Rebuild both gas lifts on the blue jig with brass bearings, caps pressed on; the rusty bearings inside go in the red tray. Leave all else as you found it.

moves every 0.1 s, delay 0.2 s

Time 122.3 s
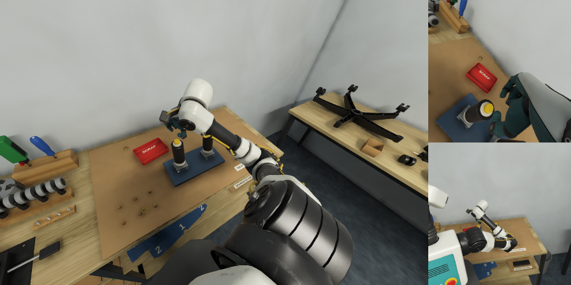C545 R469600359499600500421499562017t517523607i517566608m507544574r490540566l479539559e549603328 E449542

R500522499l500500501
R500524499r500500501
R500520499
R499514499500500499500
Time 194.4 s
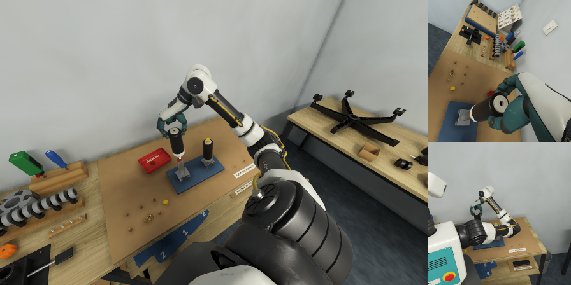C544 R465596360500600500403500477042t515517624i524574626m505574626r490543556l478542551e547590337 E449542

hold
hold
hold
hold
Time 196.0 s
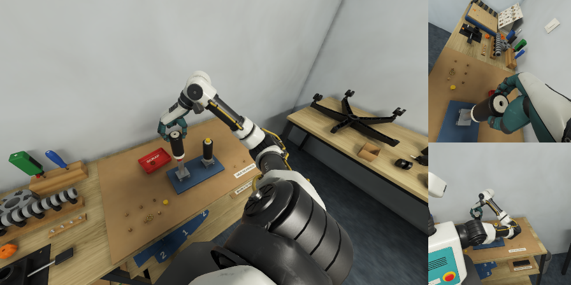C544 R465600361500600500403500477042t515517625i524574625m507574625r490543556l478542551e548592336 E449542

R500500499
R500497499
R499495498
R499493498
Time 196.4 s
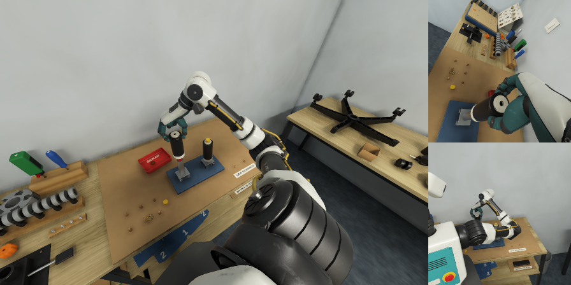C544 R465600361500600500403500477042t515516625i524574625m507574624r490543556l478542551e548592336 E449542

hold
R500495498
Rm500489497
hold
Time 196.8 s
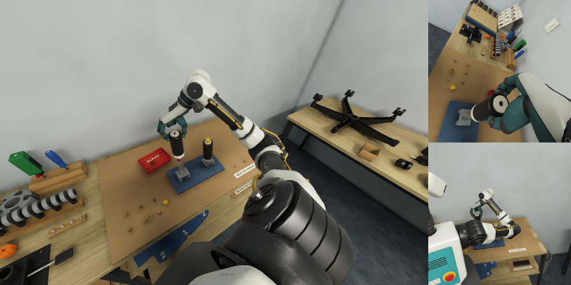C544 R465598361500600500403500477042t515516625i524574625m507574624r490543556l478542551e547591336 E449542

hold
R500497498
R501498497
R501498496
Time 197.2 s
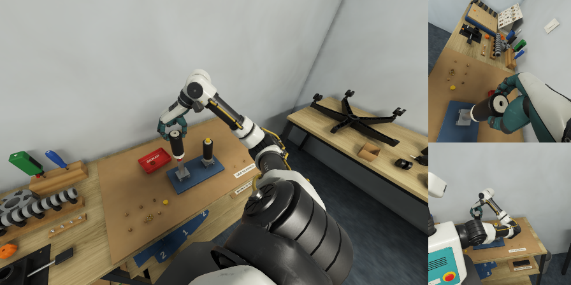C544 R465598361500600500403500477042t515517625i524574625m507574625r490543556l478542551e547591336 E449542

R501499496
R500500498
R500501499
R500502499
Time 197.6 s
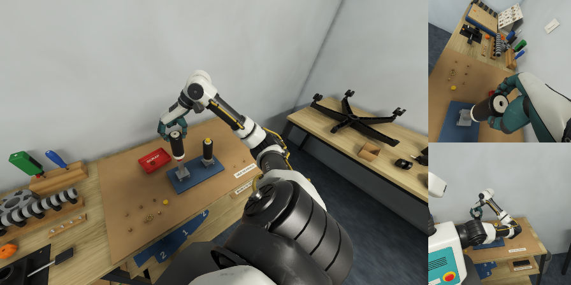C544 R465599360500600500403500477042t515517625i524574625m507574625r490543556l478542551e549591336 E449542

R500502498
R500501498
hold
hold
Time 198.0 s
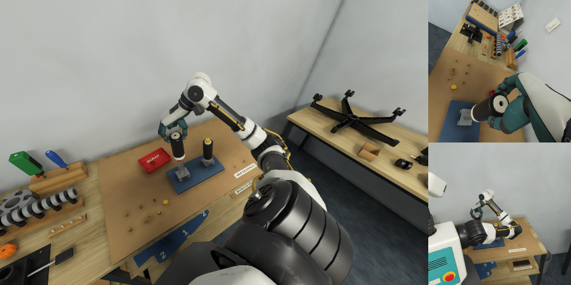C544 R465600360500600500403500477042t515517625i524574625m507574625r490543556l478542551e549591336 E449542

hold
hold
hold
R499497498
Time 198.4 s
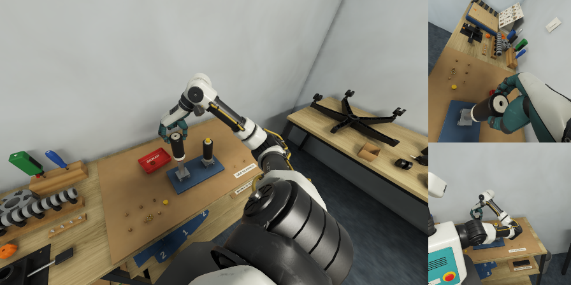C544 R466601360500600500403500477042t515517625i524574625m507574625r490543556l478542551e550591336 E449542

R499497498
R499497498
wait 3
R500504499
R500513499
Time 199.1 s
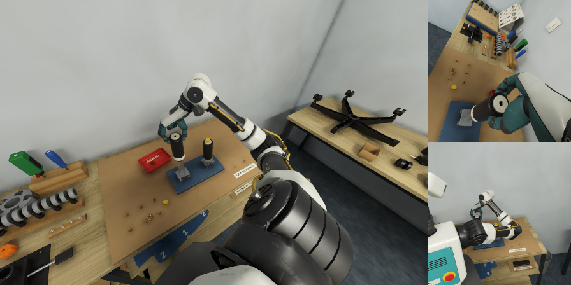C544 R465601360500600500403500477042t515517625i524574625m507574625r490543556l478542551e549592336 E449542

R500521500
R500526501
R500527501
R500526500
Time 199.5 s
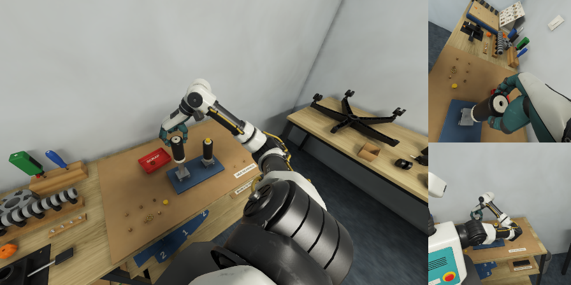C544 R465607360500600500403500477042t515517625i524574625m507574625r490543556l478542551e550594334 E449542

R500522499
R499517498t503525494
R500512499
R500509499
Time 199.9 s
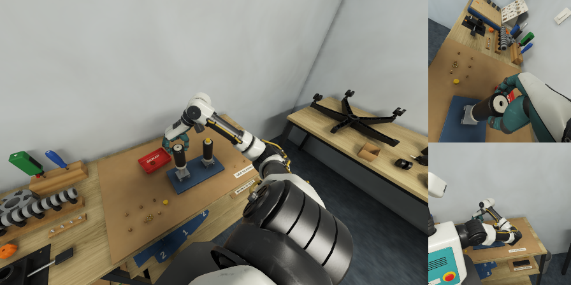C544 R465618361500600500403500477042t515517625i524574625m507574625r490543556l478542551e551599330 E449542

R500507499
R500506498
R500508498
R500510498
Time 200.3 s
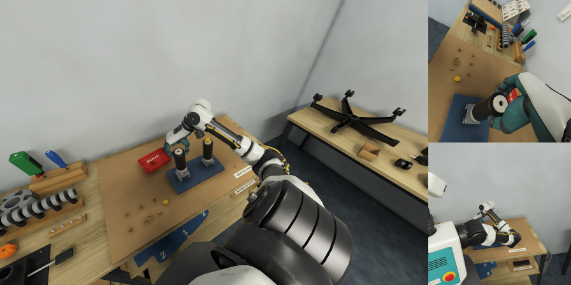C544 R465624361500600500403500477042t516517625i524574625m507574625r490543556l478542551e551602328 E449542

R500507498
hold
hold
R500499499t501518497i498490499m500491498
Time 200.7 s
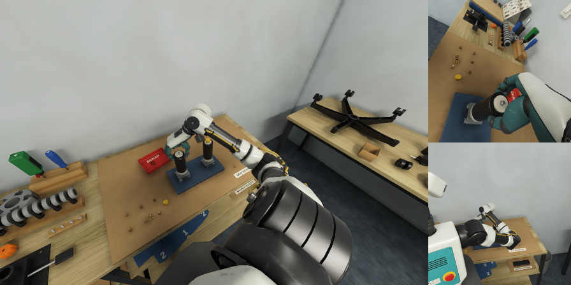C544 R465629361500600500403500477042t516517624i524574625m507574625r490543556l478542551e551604326 E449542

Rt500506499i499497499m500497499
Rt500499500i500501500m500501500
Rt500497500i500503500m500503500
Rt500495500i500505500m500505500
Rt500494500i500507500m500507500r500500503l500498504
Rt499496500i500505500r500499504l500499503
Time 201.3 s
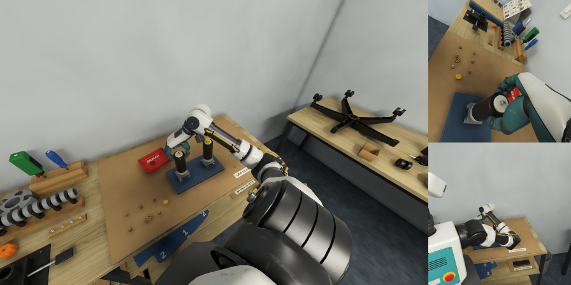C544 R465629361500600500403500477046t516515624i524576625m507576625r490543556l478542551e551604327 E449542

Rt499499500m500503500r500498507l501498506
R500497498t499501500r500499504
R500491498r500501504l500500503
R499484499r500500502l500500502
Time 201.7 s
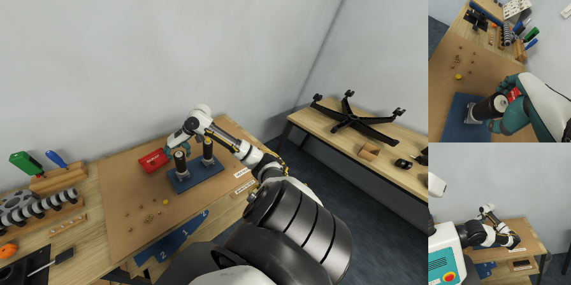C544 R465629361500600500403500477058t515510624i524583626m507583625r490541560l478540554e551604327 E449542

R499474499r500500502l500500502
R499470498l501499502
R500478499r500499501
Rr500499501
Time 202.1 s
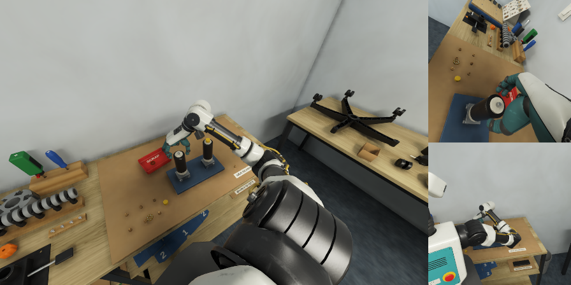C544 R465625361500600500403500477057t515511624i524583626m507583625r490541564l478540558e551601329 E449542

Rr500499501
hold
hold
hold
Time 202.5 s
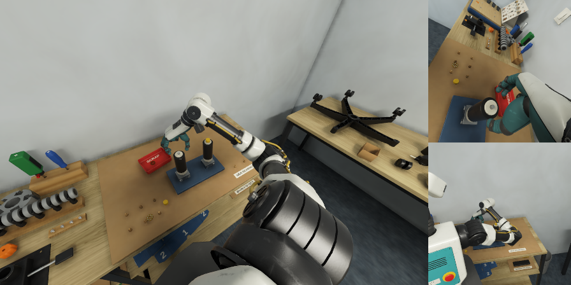C544 R465618361500600500403500477057t515511624i524583626m507583625r490540566l479539559e551599331 E449542

hold
R499499499
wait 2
R500498499
hold
Ri499501500m500499500
Rt500495501i498507501m499489497
Rt500486501i495515501m498474482
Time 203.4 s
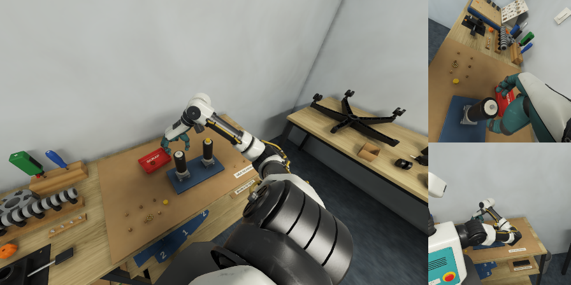C544 R465618361500600500403500477057t515511624i524583626m507583625r490540566l479539559e551599331 E449542

Rt500480499i494519499m499466464
Rt500482498i493515497m501473459
Rm501487471
hold
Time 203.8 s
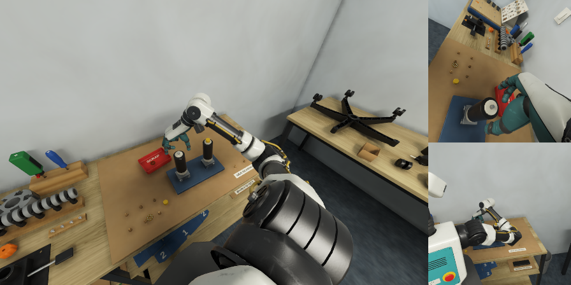C544 R465618361500600500403500477064t515498625i520598626m505557607r490540566l479539559e551599331 E449542

Rm500498493
Rm500500495
hold
hold
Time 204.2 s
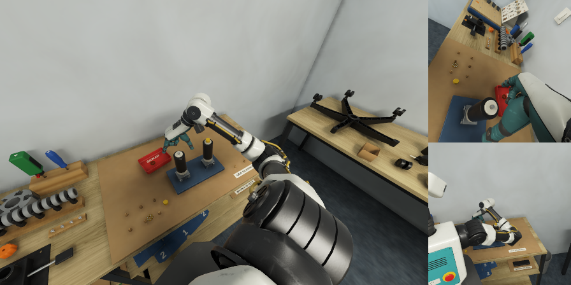C544 R465618361500600500403500477071t515488623i515605624m506543578r490540566l479539559e551599331 E449542

hold
R500501483t500514502i500493502
R500505467t500517500i500489502
R497511456t500516497i500489501
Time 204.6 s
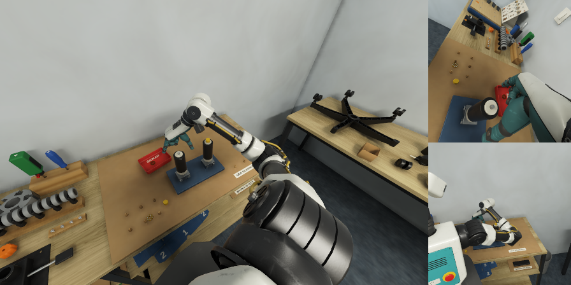C544 R465618361500600500403500477072t515488623i515605624m506544574r490540566l479539559e551599331 E449542

R492516453t500511491i500488496
R485522457t501512484i500490491
R481527464t501510486i501487482
R478534471t501512491i501489486
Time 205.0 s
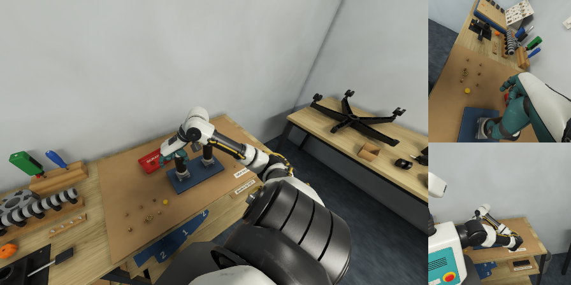C544 R463624343500600500403500477043t515508618i515589624m506544574r490540566l479539559e555604325 E449542

R477539477t501511496i501490491
R480544481t500506499i501490498
R484546485i501495499
R488548490t500499500i501495500
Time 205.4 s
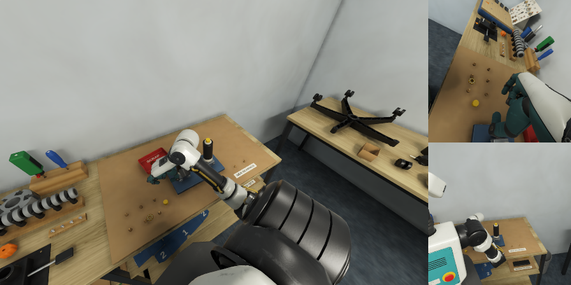C544 R455639331500600500403500477022t517523607i516574608m506544574r490540566l479539559e537627303 E449542

R492547494
R496539497t501500500
R498528498
R499514499t500504499i500495498m500500499r500500499l500500499
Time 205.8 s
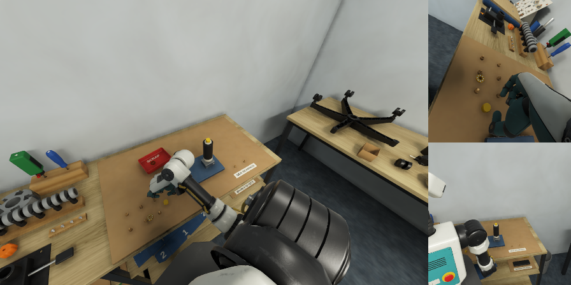C544 R451660328501600499403501477018t517523607i517568608m506544574r490540566l479539559e528634286 E449542

Rt500501499i500498499m501500500r500500501l500501500
Rt500506498i501494498m500500498r500500499l500501499
Rt500501501i500502501m500500501r500500501l500500501
R500499499t500501501
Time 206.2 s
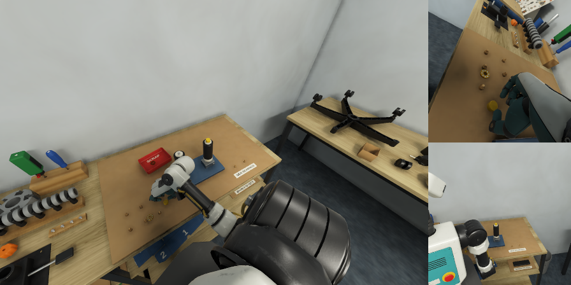C544 R450666328500600500403500477014t517525606i518566607m506544574r490540566l479539559e528634283 E449542

R500506498
R500515498
R499517499
R499513499
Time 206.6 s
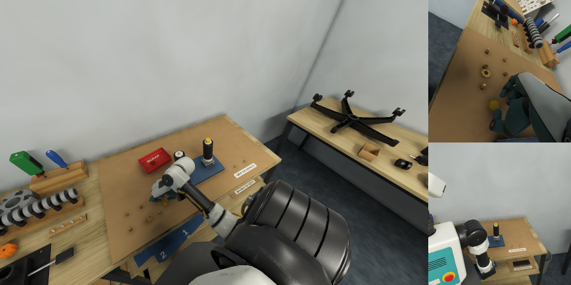C544 R450667328500600500403500477014t517527606i518567608m506544574r490540566l479539560e528634282 E449542

R499506499
R500502499
hold
hold
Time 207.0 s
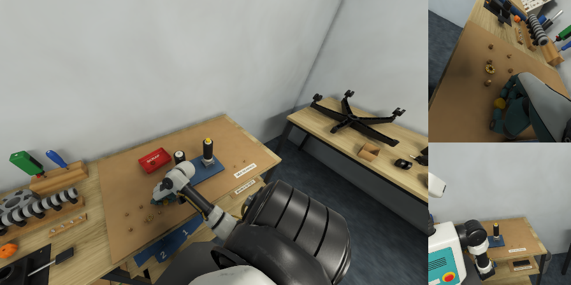C544 R450673327500600500403500477014t517527606i518567608m506544574r490540566l479539560e528635281 E449542

Rt500504500i500497500
Rt500505500i500495500
hold
Ri500495500
Rt500498500i500499500
Rt500500499i500497499m500500499r500500499l500500499
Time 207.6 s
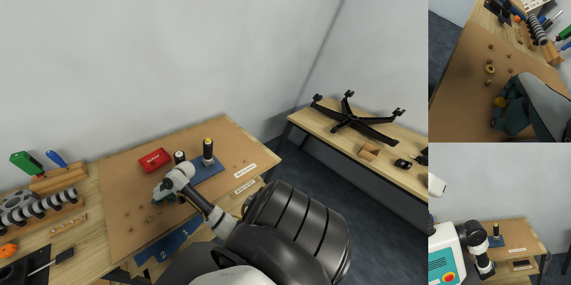C544 R450673328500600500403500477008t517530607i518564608m506544574r490540566l479539560e528635281 E449542

Rt501503497i501496497m500500497r500500497l501500497
Rt501505497i501495497
Rt501506498i501494498m500500497r500500497
Rm500500497r500500497l501500497
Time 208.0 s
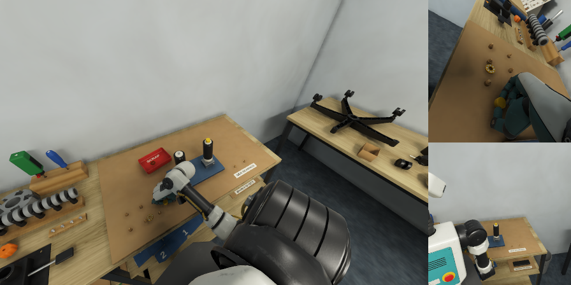C544 R450673328500600500403500477007t518531606i518562607m506544573r490540564l479539558e528635281 E449542

Rm500500497r500500497
Rm500500497r500500497
R500498499i501494497m500500497r500500497l500500498
R500496499
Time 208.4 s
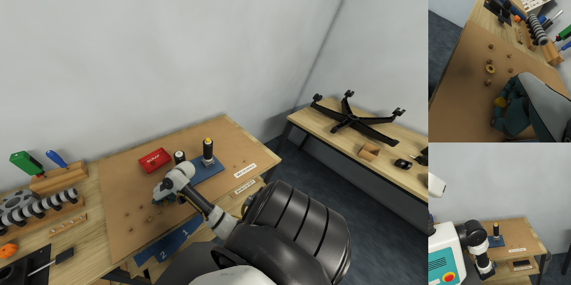C544 R450673328500600500403500477007t518531606i518562608m506544569r490540561l479539555e528635281 E449542

R500494499m500500497r500501497l500501498
R499489499
R499484499m500500497l500501499
R500474500
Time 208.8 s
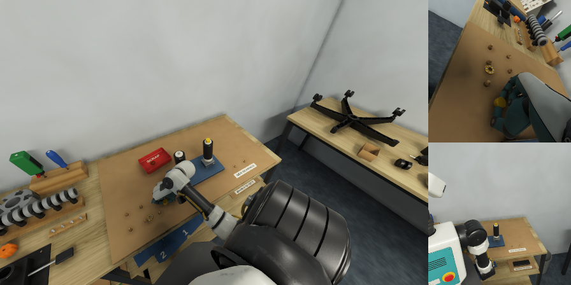C544 R450672328500600500403500477007t518531606i518562608m506544566r491540559l479539553e528635281 E449542

R500463500t500505498m500501498r499501499l500501499
R501454501
R501450502
R502447505r500502499l500501499
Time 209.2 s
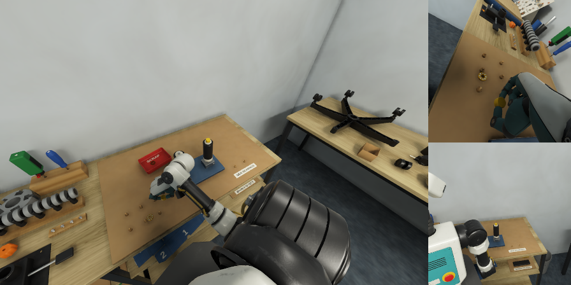C544 R450660328500600500403500477007t518531606i518562608m506544563r490541557l479541552e528634283 E449542

R503447507
R506449511
R508452517
R512457526
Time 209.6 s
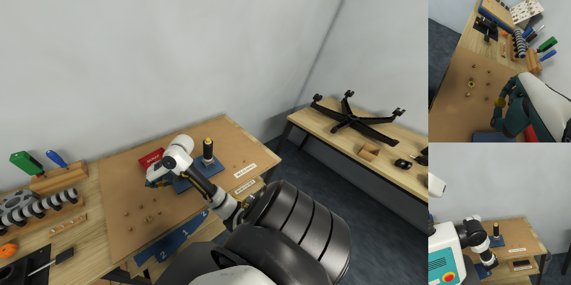C544 R451641330500600500403500477007t518531606i518562608m506545563r490543556l478542551e527631295 E449542

R515465533
R518472539
R519478542
R518487540
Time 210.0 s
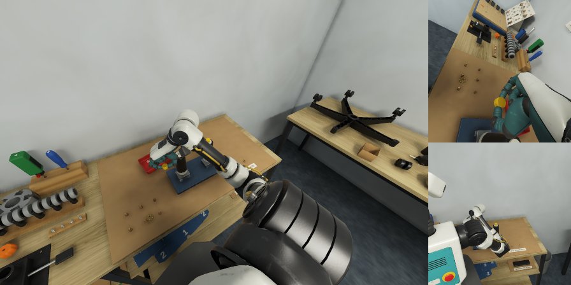C544 R456623341501600500403501477007t518531606i518562608m506545563r490543556l478542551e537617317 E449542

R515495535
R510504524
R505511512
R502510504
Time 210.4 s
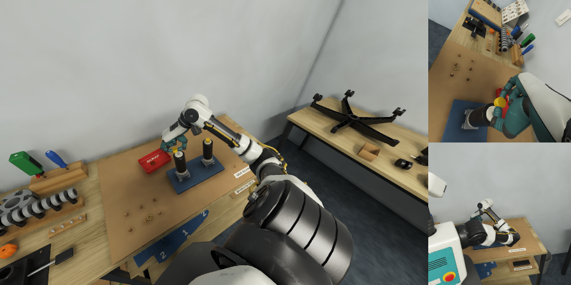C544 R464618359500600500403500477007t518531606i518562608m506545563r490543556l478542551e549601330 E449542

R501504500
hold
hold
R500502499
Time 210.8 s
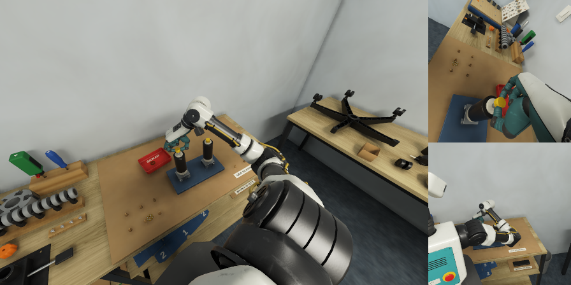C544 R465621361500600500403500477007t518531606i518562608m506545563r490543556l478542551e550601329 E449542

R500506499
R500507499
R500505499
R500505499
